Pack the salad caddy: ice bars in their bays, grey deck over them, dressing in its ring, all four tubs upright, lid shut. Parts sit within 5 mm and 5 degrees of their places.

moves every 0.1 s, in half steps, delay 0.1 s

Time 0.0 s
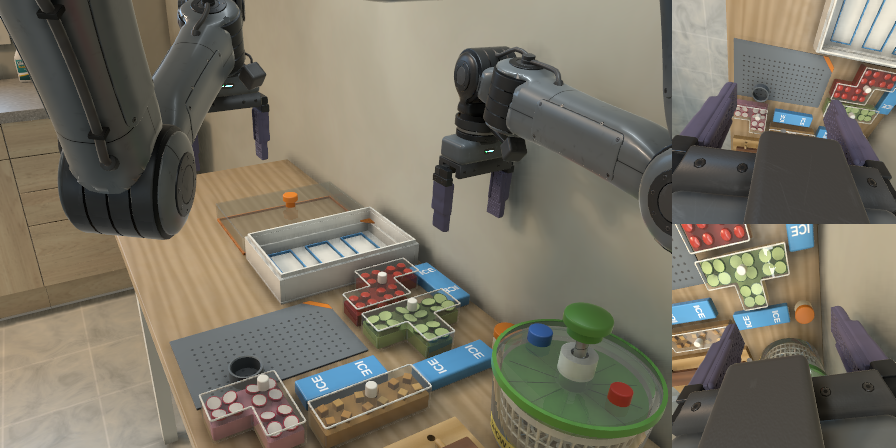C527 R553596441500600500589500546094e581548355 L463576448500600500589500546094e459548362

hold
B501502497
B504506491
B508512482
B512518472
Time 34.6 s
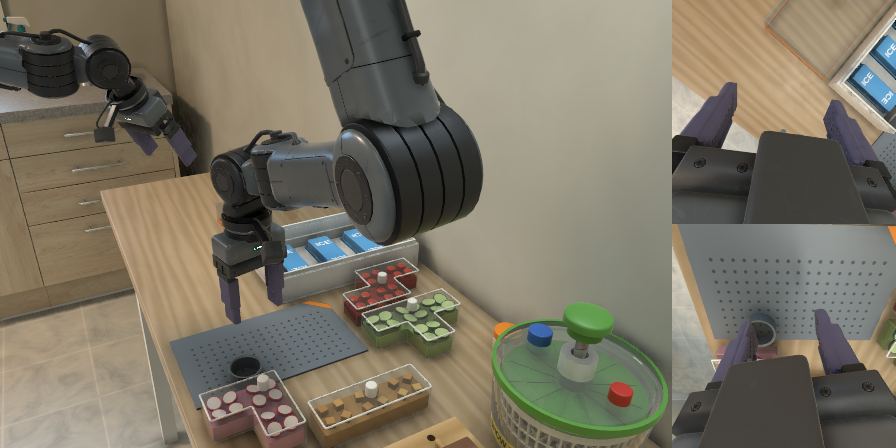C527 R471627419501600500576499565062e522540353 L425592503527587542584500446094e325529460

R492530437499494501500
R494524466
R497512489501498501500
hold
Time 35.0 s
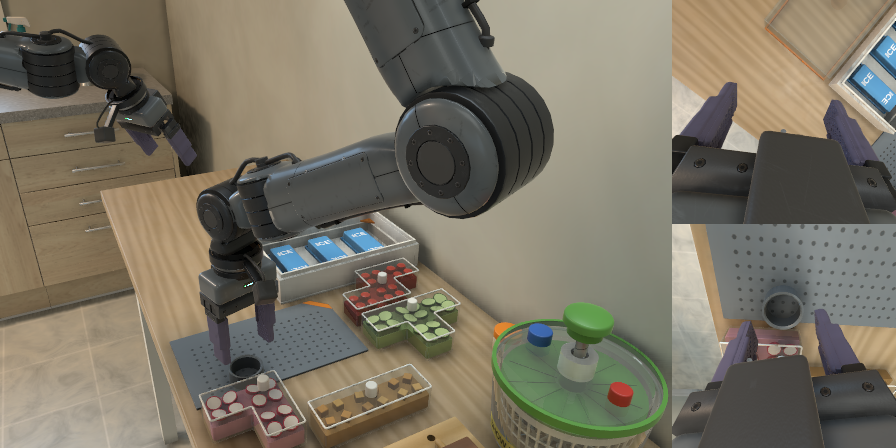C527 R470632410500600500574500567062e529537354 L425592503527587542584500446094e325529460

hold
hold
R499514501
R499528501499500499500
R499538501
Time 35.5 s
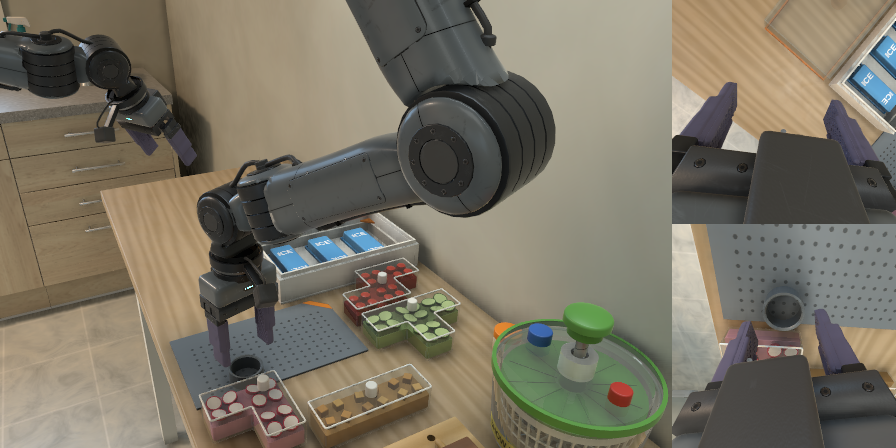C527 R470634410500600500574500568062e528538355 L425592503527587542584500446094e325529460

R499542501
R500536500
R500526500
R500516500
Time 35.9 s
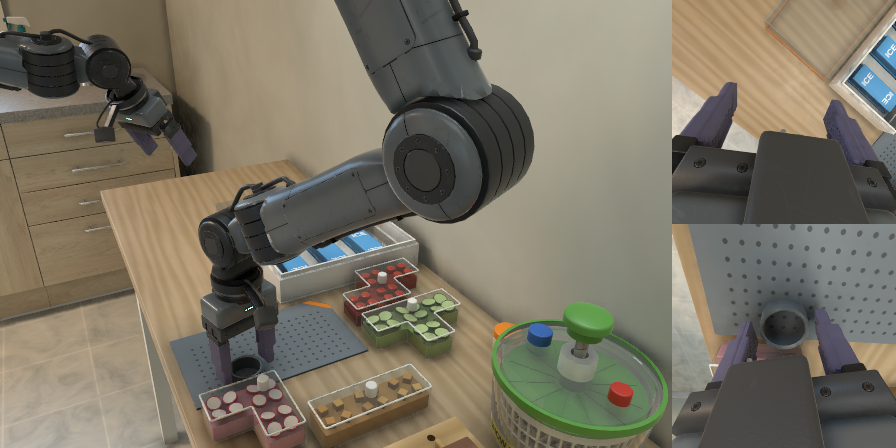C527 R470642410501600500574500568062e527540358 L425592503527587542584500446094e325529460

R500508500
R500504500
hold
hold
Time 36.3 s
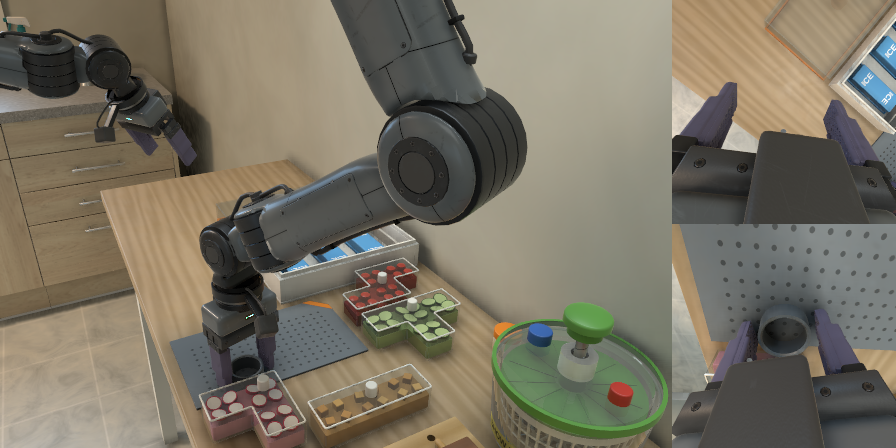C527 R470644410501600500574500568062e526541358 L425592503527587542584500446094e325529460

hold
R500500500499500501460
R500500500499500501460
R500500500500500500460
hold
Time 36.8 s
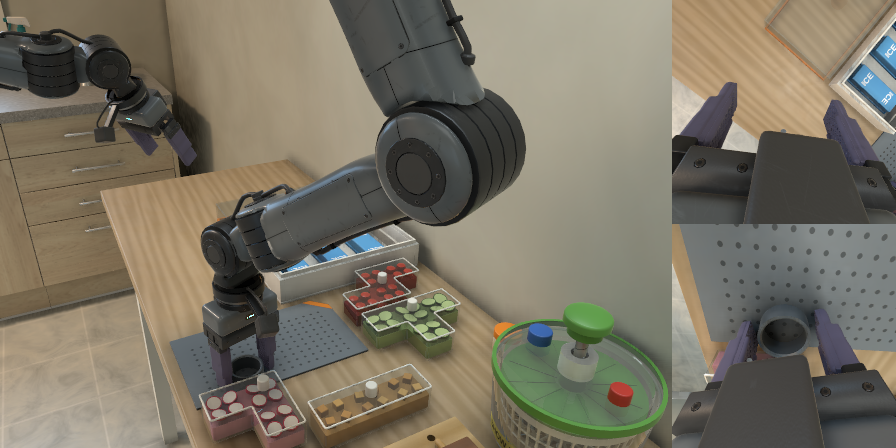C527 R470644410500600499574501568061e525541358 L425592503527587542584500446094e325529460

R500500500500500500460
R500500500500500500490
R500486500500500500490
R500464500500500500490
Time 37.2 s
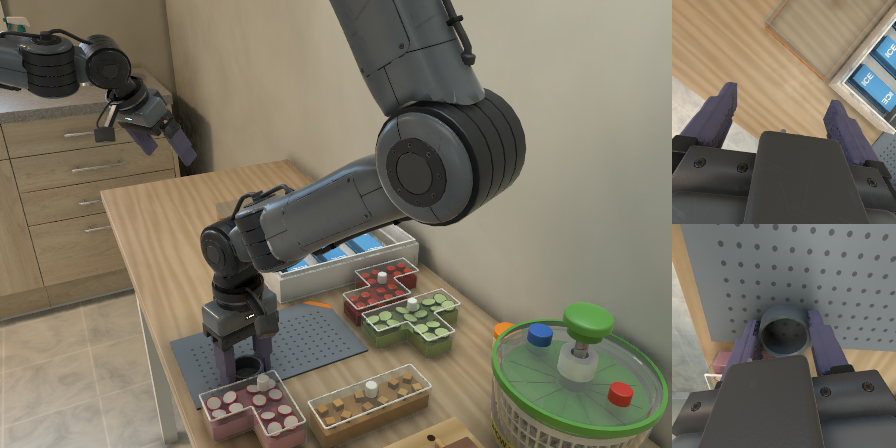C527 R470644410500600499574501568050e526541358 L425592503527587542584500446094e325529460

R501442501
R503428503
R509430528
R520444563
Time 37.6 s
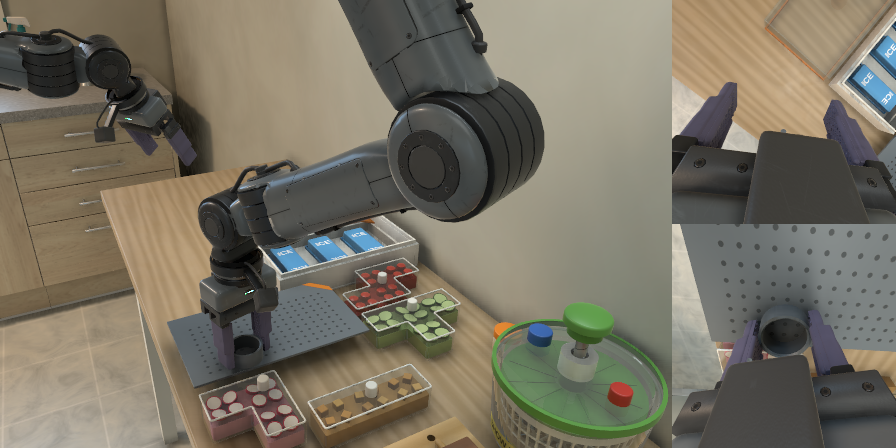C527 R470631411500600499573501568050e527537352 L425592503527587542584500446094e325529460

R532458597
R542472612
R549482619
R549488625
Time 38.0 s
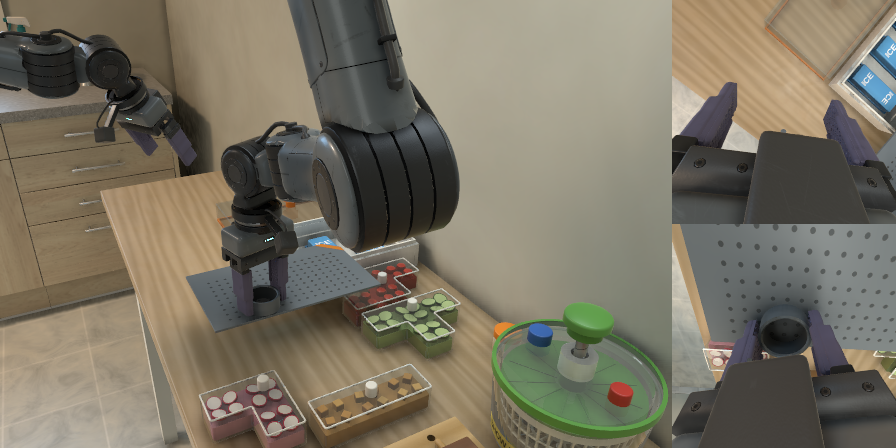C527 R478623432499600499573502568050e500547355 L425592503527587542584500446094e325529460

R548494626
R548500626
R548506621
R543512611
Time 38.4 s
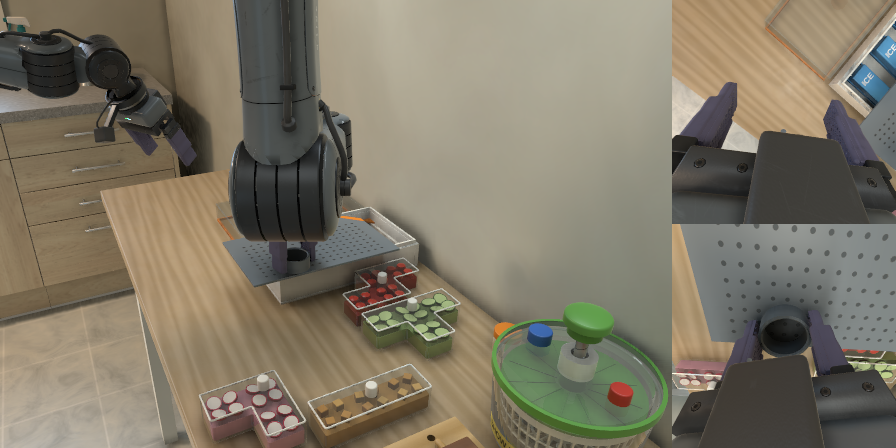C527 R487622456499600498574502568050e491553373 L425592503527587542584500446094e325529460

R531518589
R519524555
R510522527
hold
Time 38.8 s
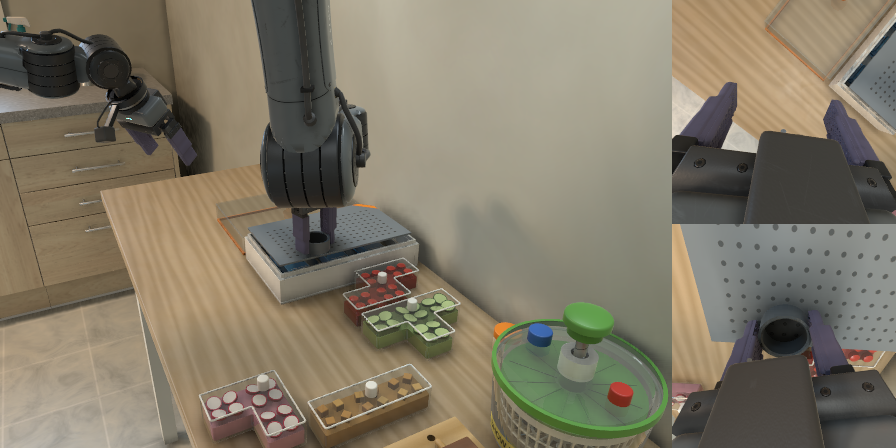C527 R494627476500600498574501568050e498554393 L425592504527587542584500446094e325529460

hold
hold
hold
R500502500
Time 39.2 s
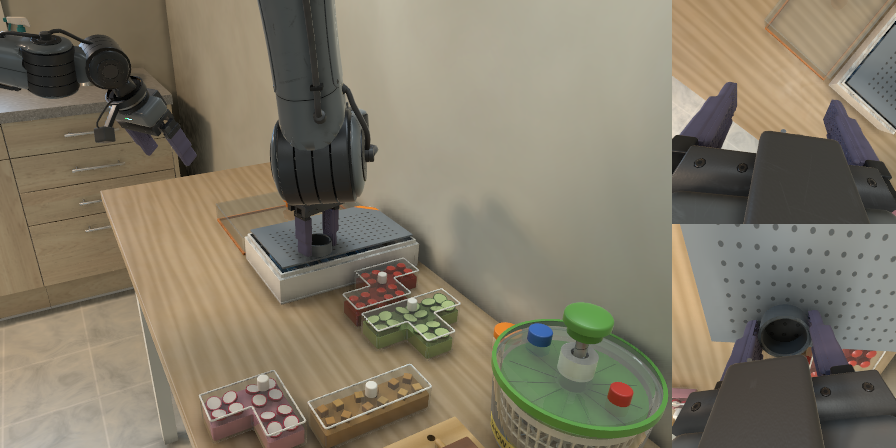C527 R494628476500600499574501568050e498554393 L425592503527587542584500446094e325529460

R500506500
R500508500
R500508500
R500508500
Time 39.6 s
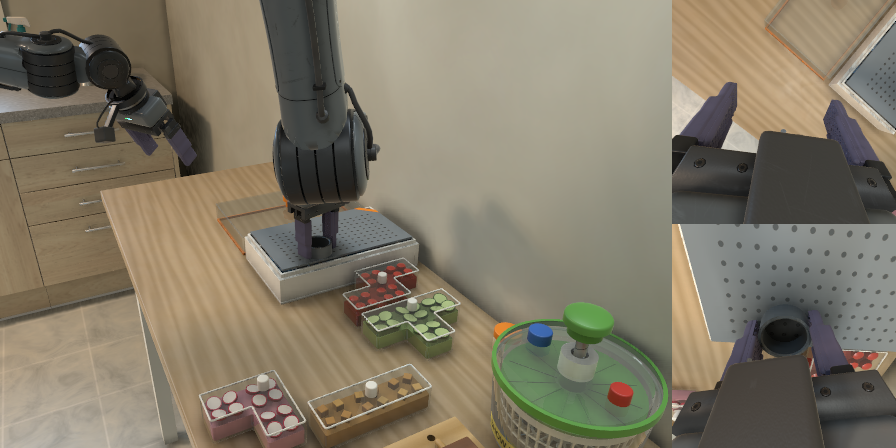C527 R494629476500600499574501568050e499554393 L425592503527587542584500446094e325529460

R500508500
R500510500
R501510501
R501510501
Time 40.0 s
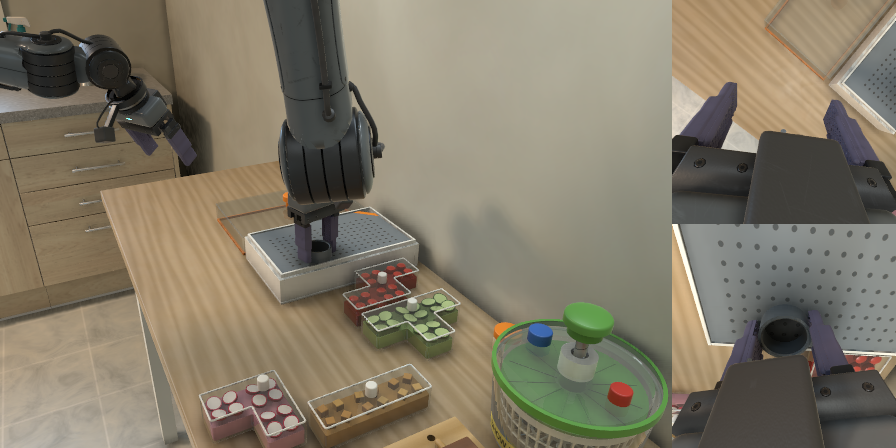C527 R494632476500600499574501568050e501553394 L425592503527587542584500446094e325529460

R500508500
R499510499
R500510500
R501508501
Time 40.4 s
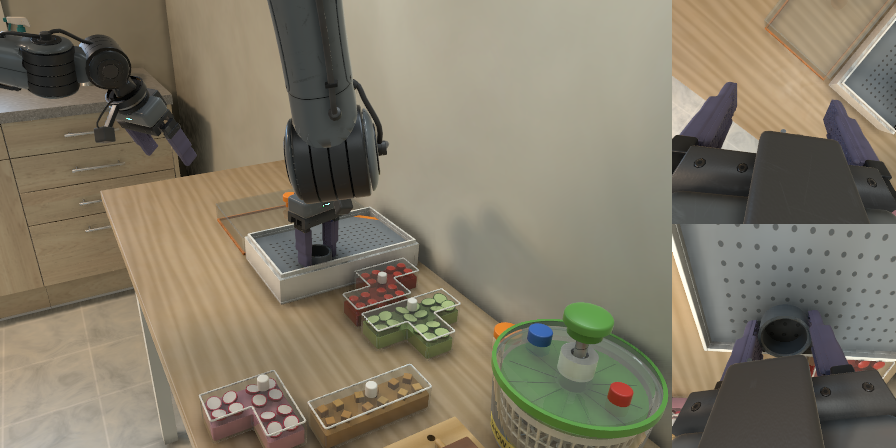C527 R494634476500600499574501568050e502553394 L425592503527587542584500446094e325529460

R500508500
R500510500
R500510500
R501506501
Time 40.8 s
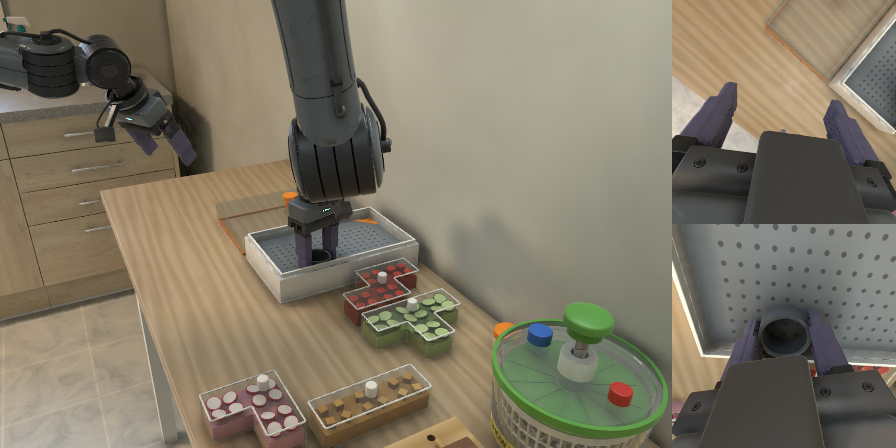C527 R494636476500600499574501568050e503553395 L425592503527587542584500446094e325529460

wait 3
R499502499500500500510
R499502499500500500508
hold
hold
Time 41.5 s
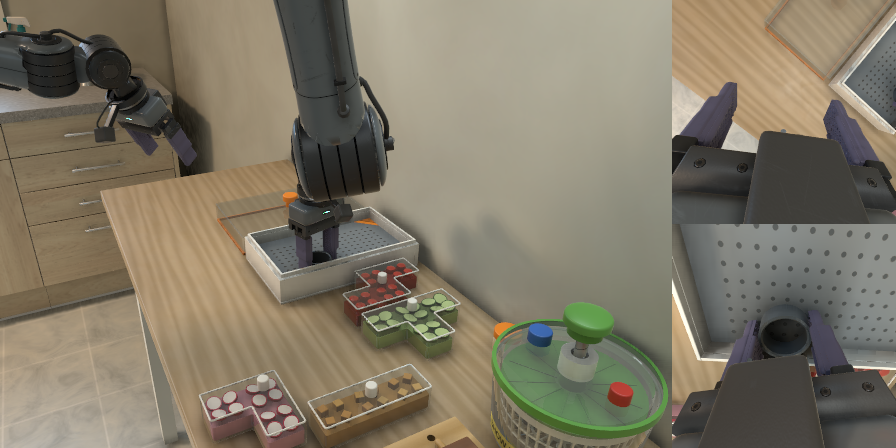C527 R495637476500600499574500568050e504553395 L425592503527587542584500446094e325529460

hold
hold
R501488501
R499466501
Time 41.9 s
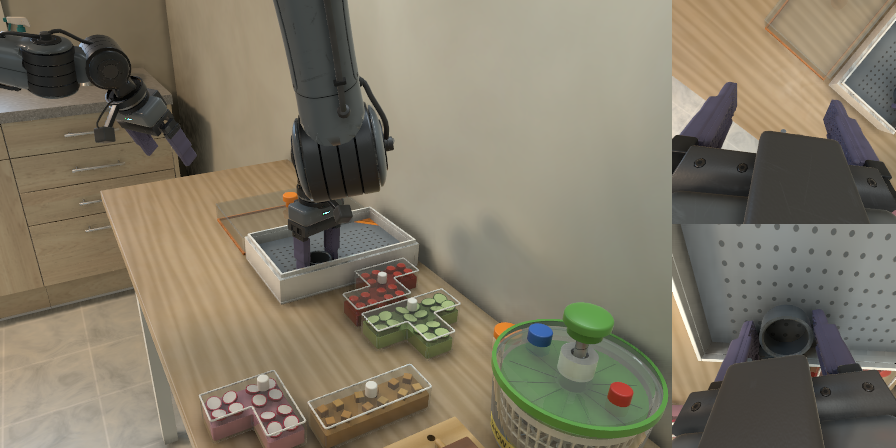C527 R494637476500600499574501568058e503553395 L425592503527587542584500446094e325529460

R507454496500506500500
R525454485500514500500
R547462468500524500500
R570474453500538500500
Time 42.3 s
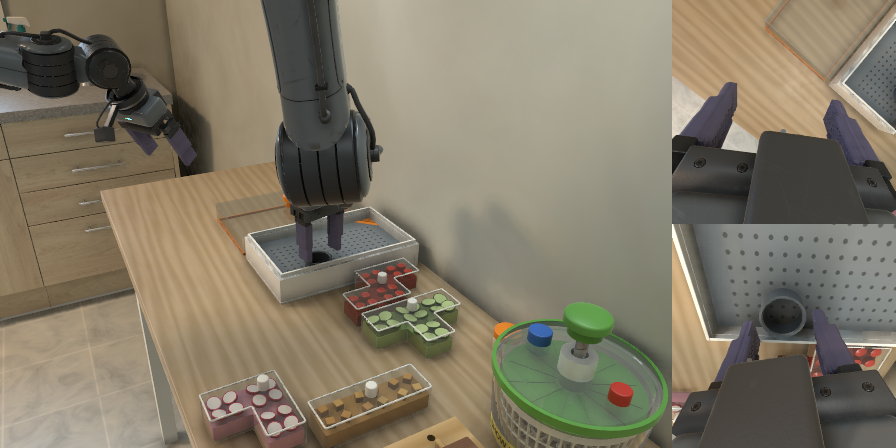C527 R497628475500600499577500564058e499554391 L425592503527587542584500446094e325529460

R585484443500546500500
R589488442500546500500
R588492440499546499500
R588496440499548499500
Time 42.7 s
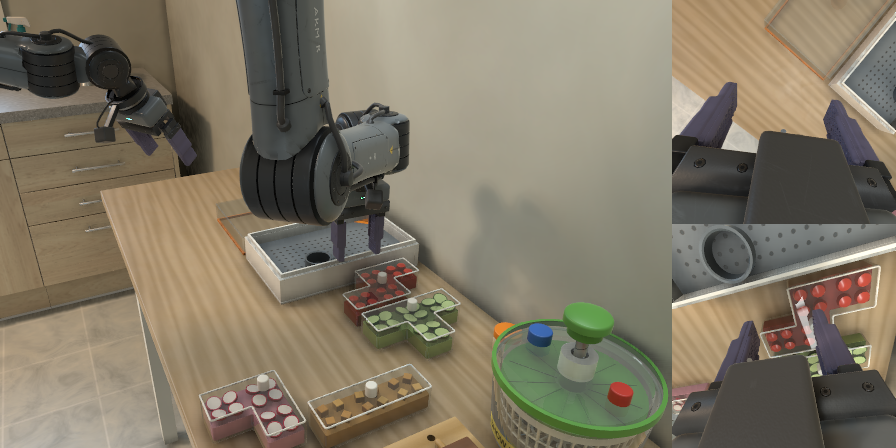C527 R514624463499600500593501536058e492554382 L425592503527587542584500446094e325529460

R589498442500548500500
R588498443500548500500
R589500442499548499500
R589504442499546499500
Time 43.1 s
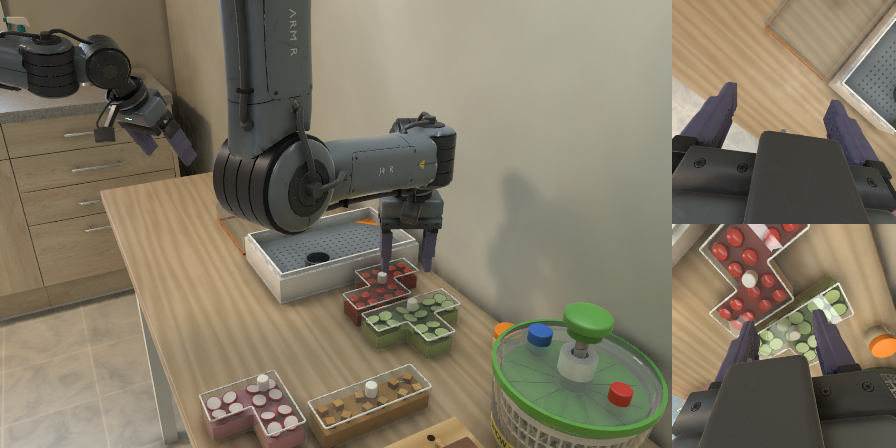C527 R534623450499600500600501500058e487554379 L425592503527587542584500446094e325529460

R589506442500546497500
R589508442500548497500
R585512443500546500500
R580516449500542500500
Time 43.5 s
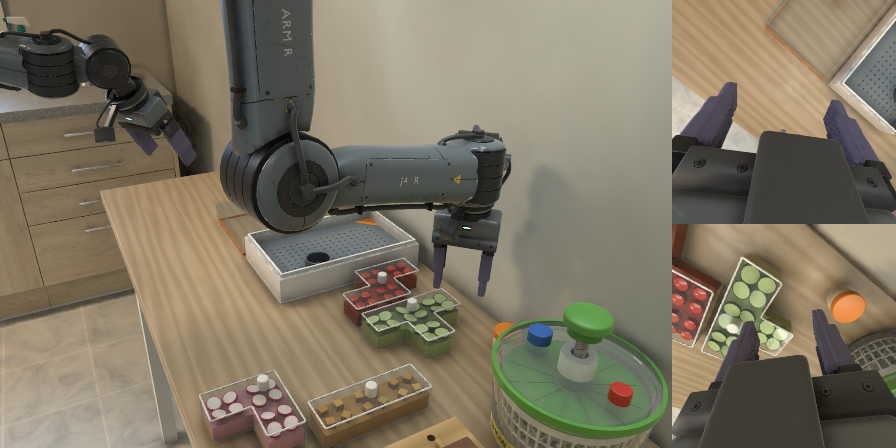C527 R554625436500600500593500463058e489554381 L425592503527587542584500446094e325529460

R564520459499534499500
R545522471499522499500
R522518485499512499500
R508508494
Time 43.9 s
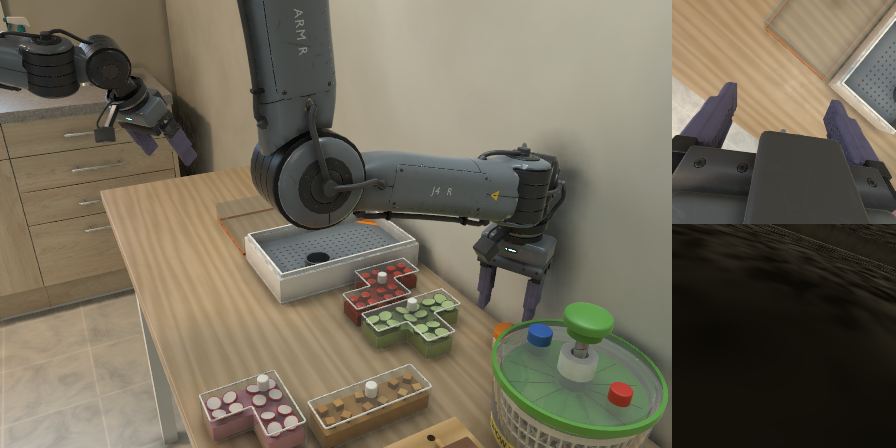C527 R569629426499600500580501440058e497554382 L425592503527587542584500446094e325529460

R501502499500500500500
hold
hold
R500512503
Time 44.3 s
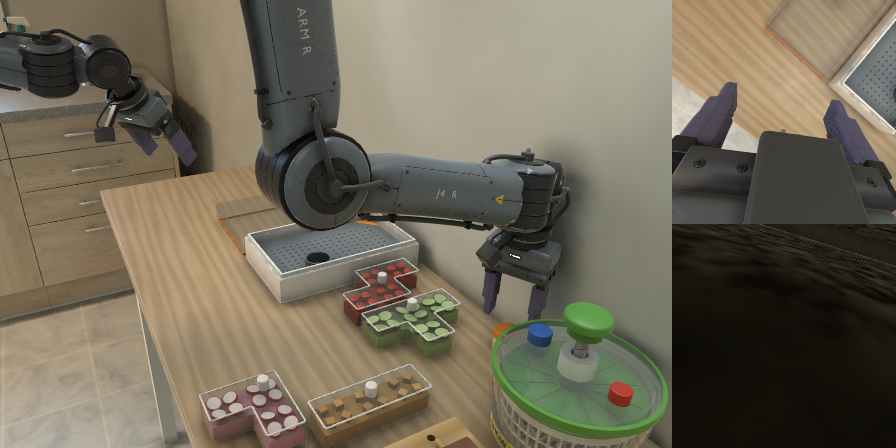C527 R570630426500600500579500439058e497554382 L425592503527587542584500446094e325529460

R501524504
R503532503
R504534501
R501528501
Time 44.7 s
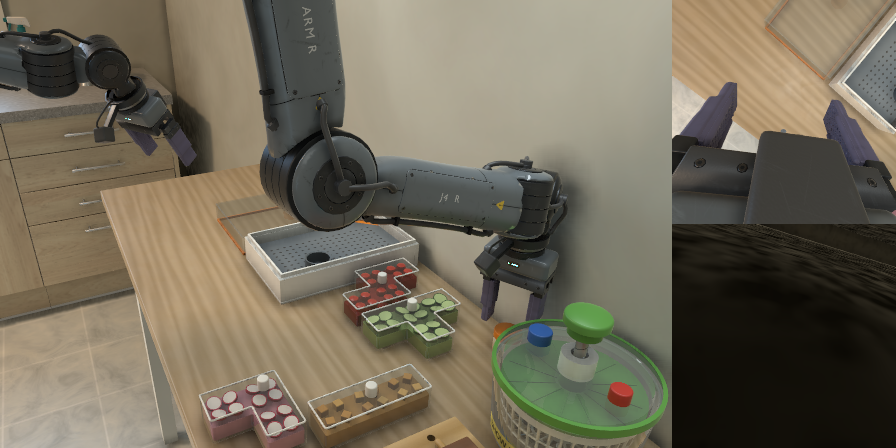C527 R570635426500600500579500439058e499554380 L425592503527587542584500446094e325529460

R501520501
R501514501
R501508501
hold
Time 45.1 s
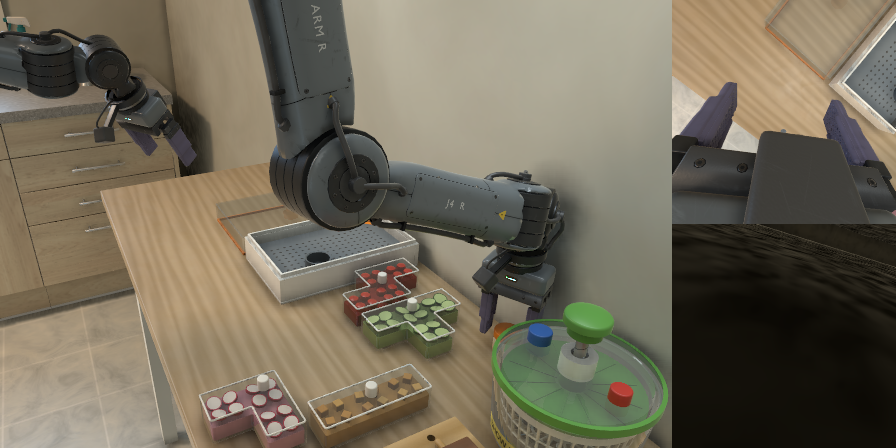C527 R570640426500600500579500439058e501553380 L425592503527587542584500446094e325529460

hold
R501500501500500503477
hold
hold
hold
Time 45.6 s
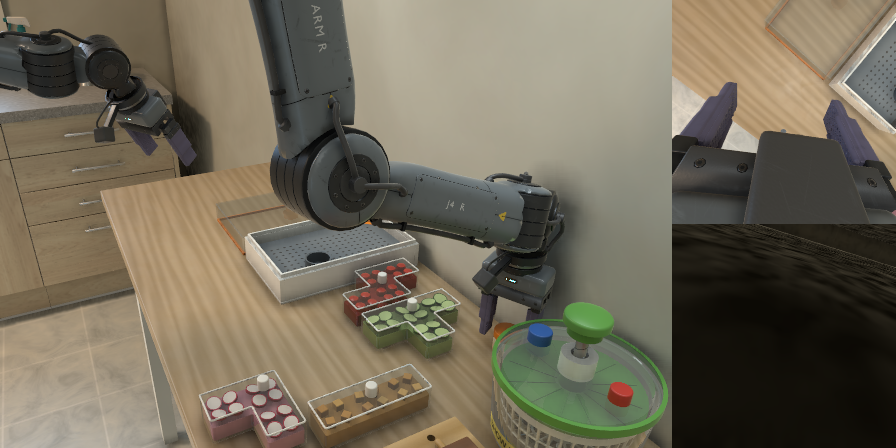C527 R570640426500600500579500439058e501553380 L425592503527587542584500446094e325529460

hold
hold
R501496501
R500478503
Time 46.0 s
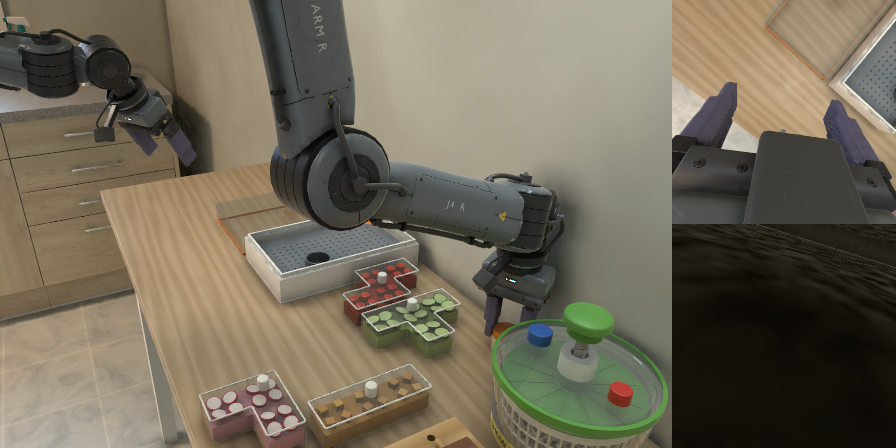C527 R570640426500600500579500439041e501553380 L425592503527587542584500446094e325529460

R495454509500498500500
R471436525500488500500
R441432538499480501500
R418444551499474501500
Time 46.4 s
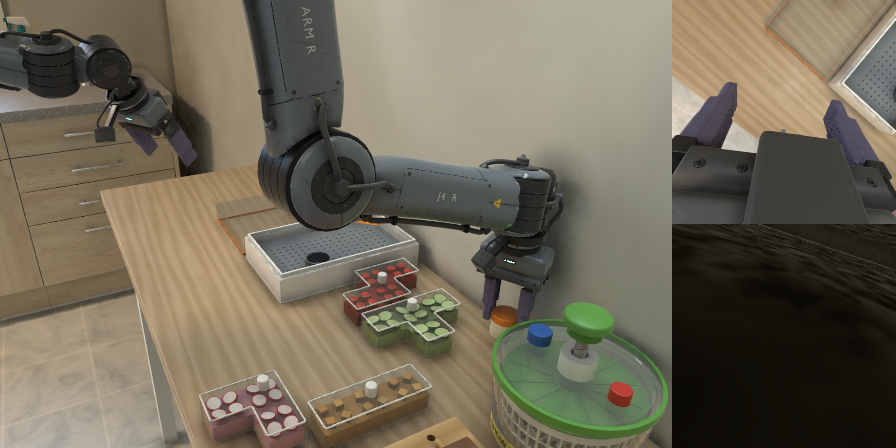C527 R565629430500600500583500444041e493554382 L425592503527587542584500446094e325529460

R406458560500470500500
R402468564500468500500
R401476566499466501500
R399484567500466503500
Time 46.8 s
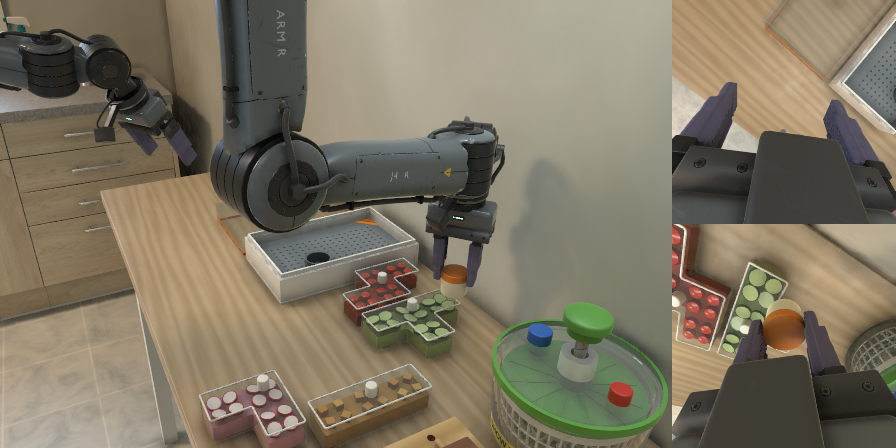C527 R544620443500600500594500465041e484554381 L425592503527587542584500446094e325529460

R401490566501466501500
R399494564501466501500
R401498566500468500500
R402502567500468500500
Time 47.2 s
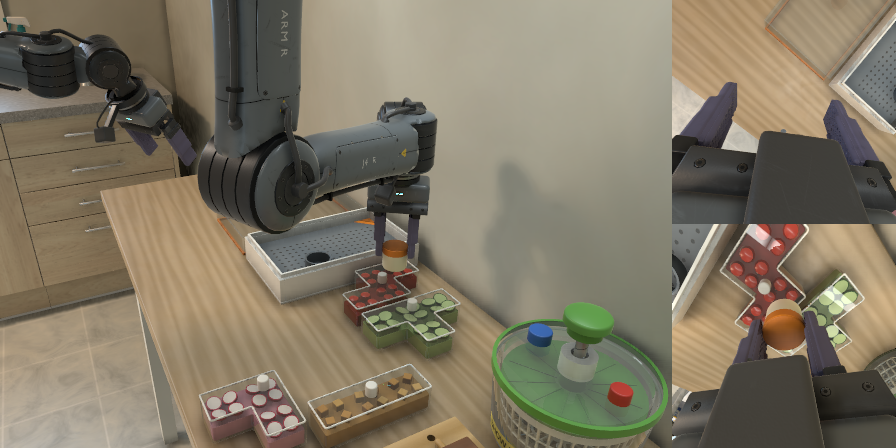C527 R522618458500600500600500490041e485554380 L425592503527587542584500446094e325529460

R402508564500468503500
R408514561500468503500
R419518555501472501500
R446524536501482501500
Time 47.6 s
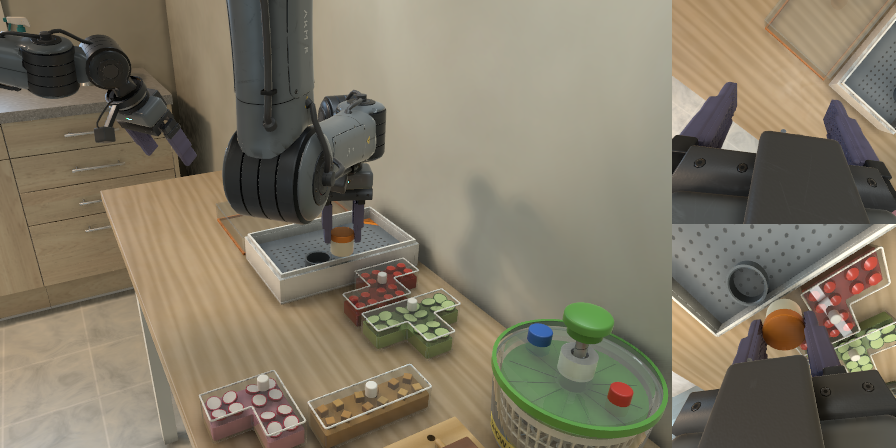C527 R503620471500600499599501512041e489555385 L425592503527587542584500446094e325529460

R469526520500490500500
R489516509e517498514
hold
hold
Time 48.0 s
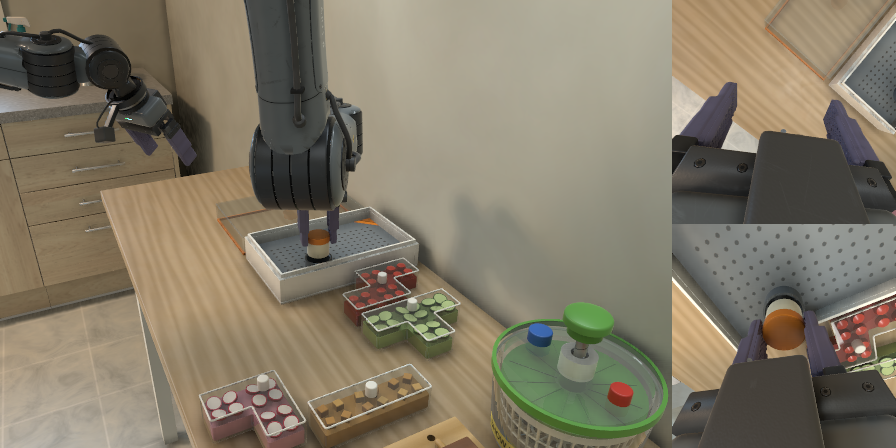C527 R495624476500600499598500522041e494554390 L425592503527587542584500446094e325529460

hold
R500502500
R499504499
R500506497
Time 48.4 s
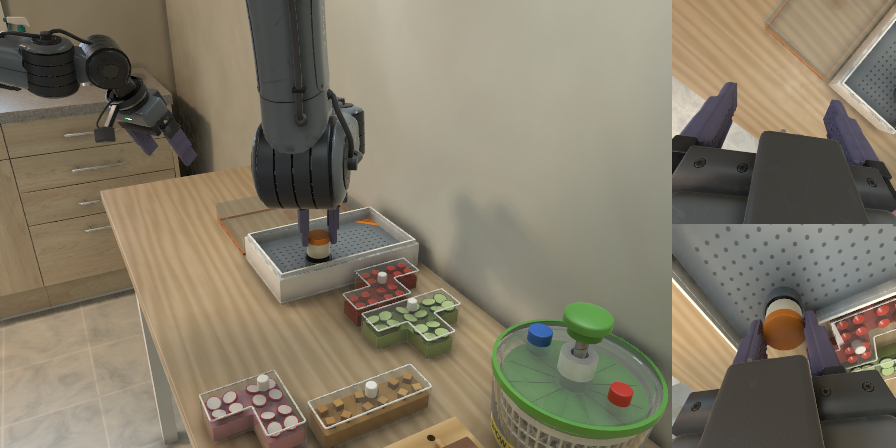C527 R495624476500600499598500521041e494554390 L425592503527587542584500446094e325529460

R500510497503500500500
R500510500
R500510500
R499508501
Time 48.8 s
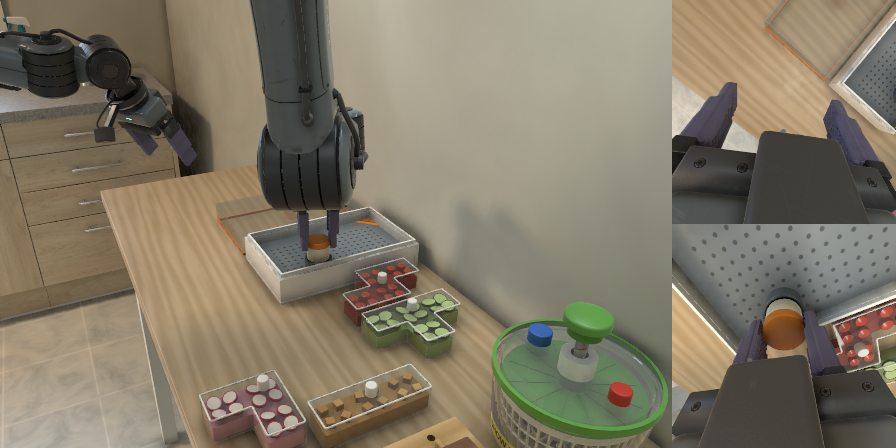C527 R495626476500600501598500521041e495554389 L425592503527587542584500446094e325529460

R500508500
R501508501
R501510501
R500510500
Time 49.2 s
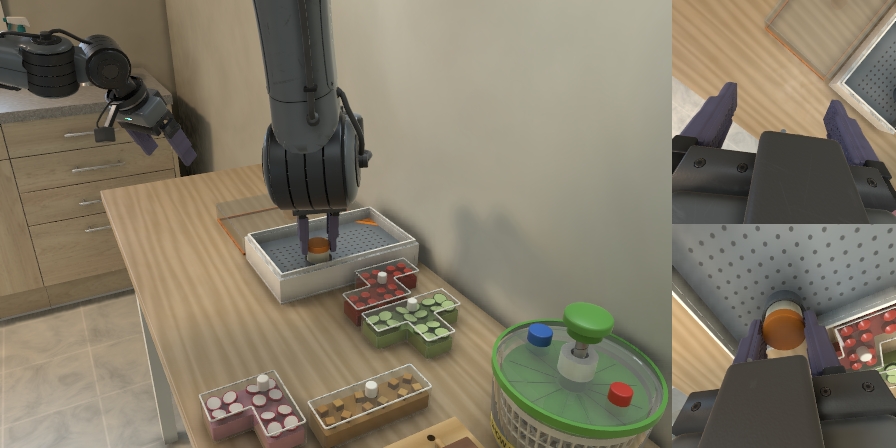C527 R495629476500600501598500521041e497554390 L425592503527587542584500446094e325529460

R499508499
R500508500
R501510499
R501510499
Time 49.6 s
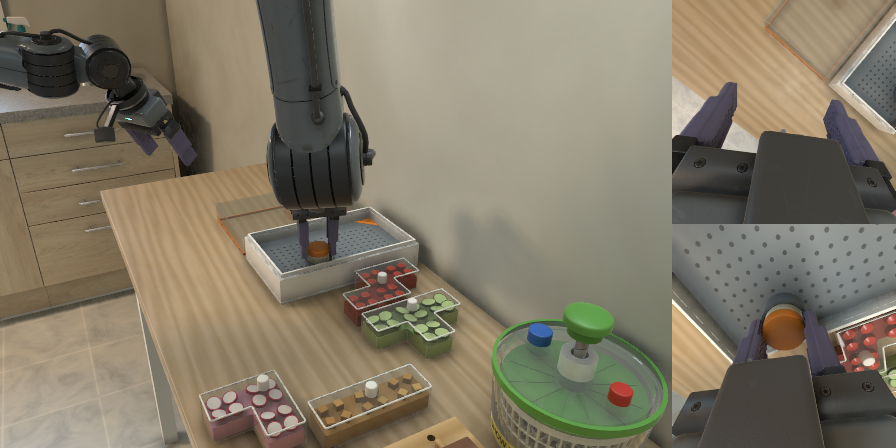C527 R495631476500600501598500521041e498554390 L425592503527587542584500446094e325529460

hold
hold
R500500500
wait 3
R500500500500500500510
R500500500500500500509
hold
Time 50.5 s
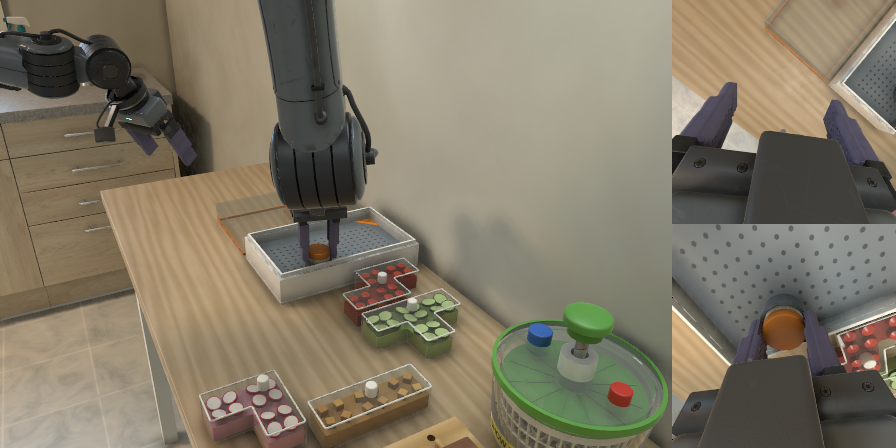C527 R495632476500600501598500521041e498554390 L425592503527587542584500446094e325529460

hold
R500498500
R500484500
R499466499
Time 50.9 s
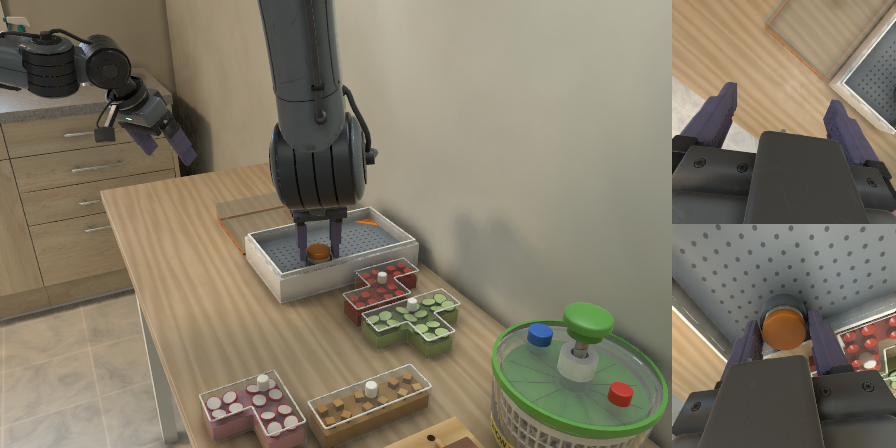C527 R495631476500600501598500521050e498554390 L425592503527587542584500446094e325529460

R494460480499506501500
R491462455499516501500
R484472424499528499500
R480482403499536499500
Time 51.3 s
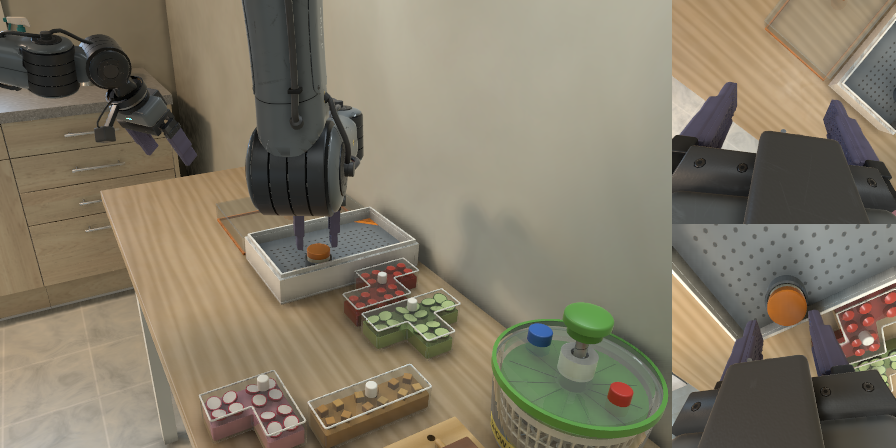C527 R494623471499600500599501516050e492554384 L425592504527587542584500446094e325529460

R478488393500540500500
R478492390500540500500
R478496390500540500500
R477500392500540500500
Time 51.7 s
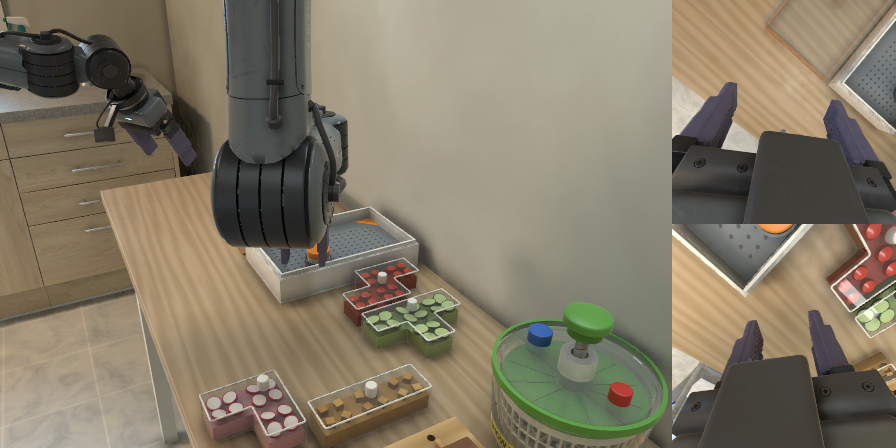C527 R489620448500600500599500486050e489550360 L425592503527587542584500446094e325529460

R478502390497540500500
R478504390499542501500
R477508392500542500500
R478512390500540500500
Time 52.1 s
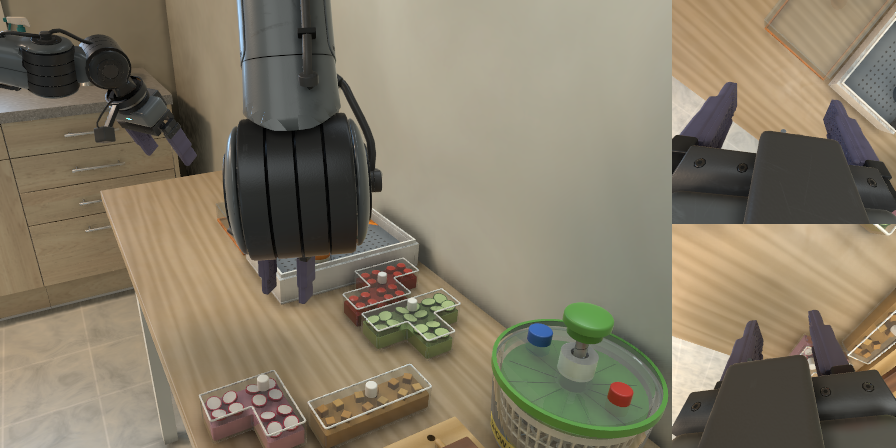C527 R484620424499600500590501456050e497539338 L425592503527587542584500446094e325529460

R481516399500536500500
R480520408499534501500e543454467
R485524432500526500500e519470480
R491526458500516500500e501486490
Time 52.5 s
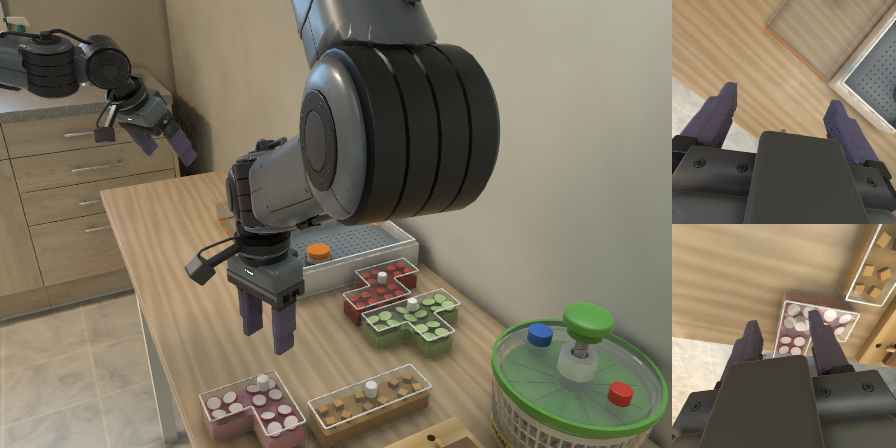C527 R479624399499600500571500430050e512525327 L425593503527587542584500446094e325529460

R494518480e496496496
hold
R500502500
hold
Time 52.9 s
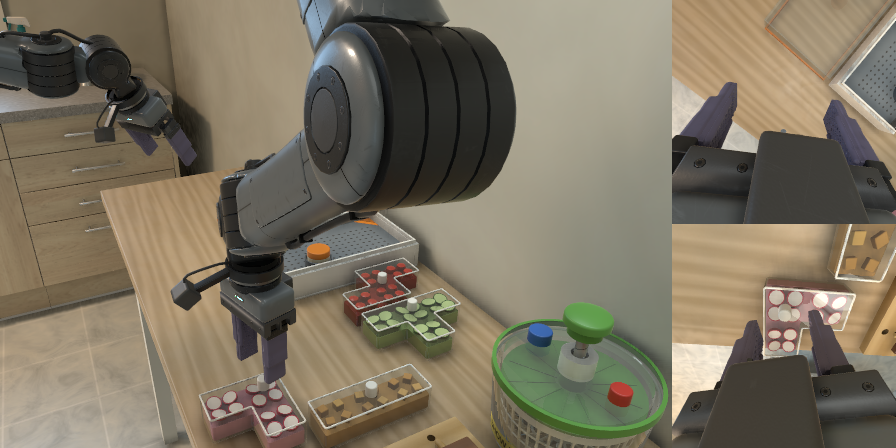C527 R478627395499600500568500426050e512524326 L425592503527587542584500446094e325529460

R501500501500500500480
R501508501
R501518501
R501524501
